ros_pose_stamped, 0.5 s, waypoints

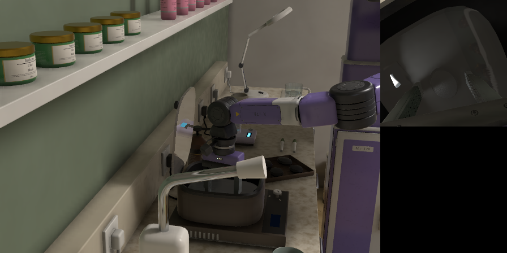R 480 -599 70, 0 0 -100, -25 -97 0, 78. Camera 1776 -414 717, -93 -20 -31, -21 98 0
pose: {position: {x: 0.4800, y: -0.5991, z: 0.0704}, orientation: {x: 0.992, y: -0.128, z: -0.001, w: 0.001}}
gripper: {position: 0.0783}

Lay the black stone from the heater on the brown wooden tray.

pose: {position: {x: 0.4795, y: -0.5990, z: 0.0712}, orientation: {x: 0.992, y: -0.129, z: -0.002, w: 0.001}}
gripper: {position: 0.0308}
